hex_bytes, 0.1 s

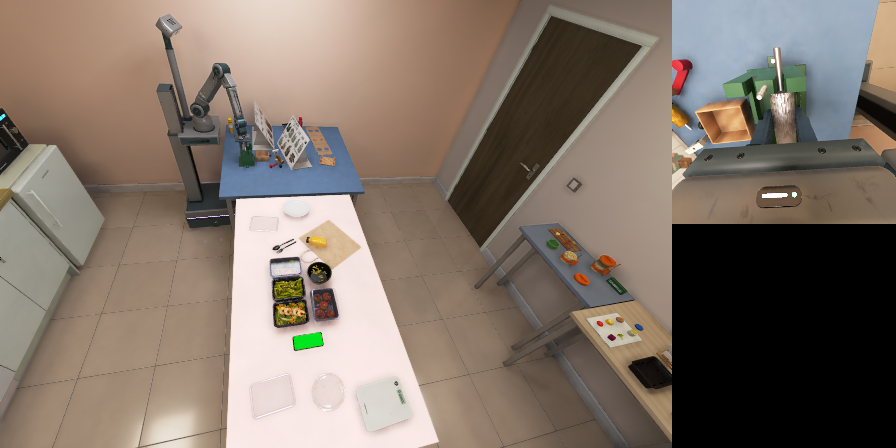R -575 1298 1992, 0 100 0, -98 0 -21, 30. Base. Camera 1430, 9 72 69, 99 -13 0

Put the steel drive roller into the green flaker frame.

7FF7FF820800800800D25800800800
